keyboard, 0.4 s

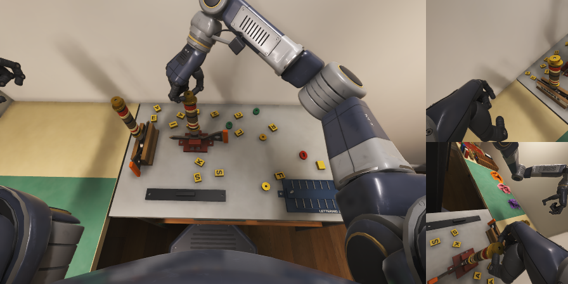R -69 390 369, 1 100 0, -81 1 -59, 10, tips 17 29 106, 18 65 107, 7 43 68, -10 40 61, -21 40 54. L -490 332 327, 9 100 -1, -19 0 -98, 26, tips 16 -19 107, 16 -75 108, 6 -44 74, -10 -40 66, -21 -39 59. Base. Head 1 60. Camera 1410, 0 87 50, 100 0 0

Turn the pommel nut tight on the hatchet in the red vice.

R> d2 e44 x10 middle 0 0 -3 ring 0 1 -2 little -1 0 -2 L> x1
